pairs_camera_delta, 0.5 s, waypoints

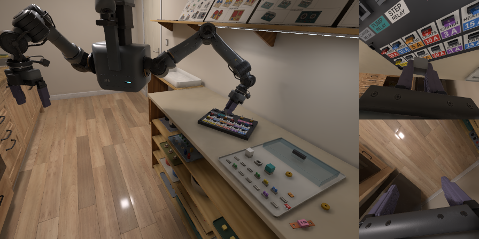R -549 -66 685, -5 88 47, 99 10 -10, 94. L 294 -54 1108, -47 83 29, 31 46 -83, 27. Base. Camera 572, 5 -88 -47

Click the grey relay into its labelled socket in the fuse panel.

R: position x=+0 y=+0 z=+0 rotation rx=+0.1 ry=+0.0 rz=-0.1 | L: position x=-23 y=-49 z=+114 rotation rx=-1.4 ry=+30.5 rz=+16.7 grip=-27 | base forward=+0 left=+0 turn_left=+0.0
